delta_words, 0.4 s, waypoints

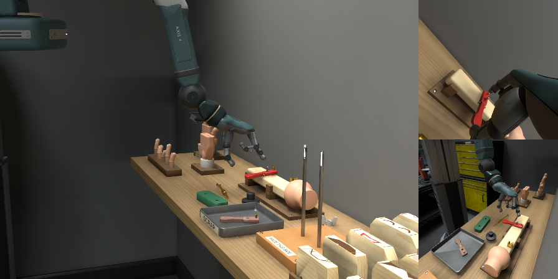R 102 355 1555, 21 96 -16, 95 -17 27, 50, tips 16 7 121, 15 99 126, 7 44 74. Camera 458, 0 19 98, 100 0 0

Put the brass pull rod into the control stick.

R left 57 down 47 away 12 tipaway 7 cw 4 tipright 10 close 18t501518486i500502499m500500500
